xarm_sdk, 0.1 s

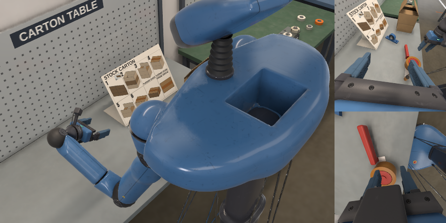R 331 -137 128, 15 5 -99, -97 -20 -16, 50. L 523 126 310, 15 -85 -50, -99 -12 -8, 94. Base. Camera -403 678 1348, 50 -53 -68, -74 -67 -2
right.set_servo_cartesian([331.2, -137.1, 127.9, -170.9, 0.9, -78.0])
right.set_gripper_position(451)
left.set_servo_cartesian([523.3, 126.4, 310.2, -170.8, -59.6, -90.9])
left.set_gripper_position(850)
base.move(0.0, 0.0, 0.0)

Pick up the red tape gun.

right.set_servo_cartesian([331.0, -138.6, 127.7, -170.9, 1.0, -78.0])
left.set_servo_cartesian([523.1, 124.2, 310.5, -170.8, -59.4, -90.9])
base.move(0.8, 7.7, 0.0)
